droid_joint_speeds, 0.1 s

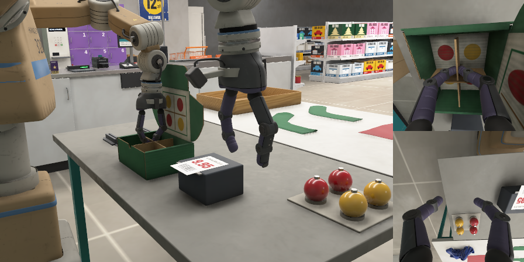R joints 134 69 -133 105 -80 10 32, 349 -484 192, 9 1 -100, 0 100 1, 62, tips 0 -40 146, 0 39 146. L joints 95 -3 -116 76 -66 14 -4, 385 67 67, -7 0 -100, 99 10 -7, 0, tips 0 6 145, 0 -8 146. Torso joints 527. Base. Camera 46 -927 358, 43 87 -24, 89 -45 -3

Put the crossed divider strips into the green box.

[0.00, 0.00, 0.00, 0.00, 0.00, 0.00, 0.00, 0.51, 0.000, 0.000, 0.000, 0.000, 0.000, 0.000, -0.09, -0.03, -0.05, -0.08, 0.05, -0.04, -0.04, 1.00, 0.000, 0.000, 0.000, 0.000, 0.000, 0.000, 0.000, 0.000, 0.000, 0.00]
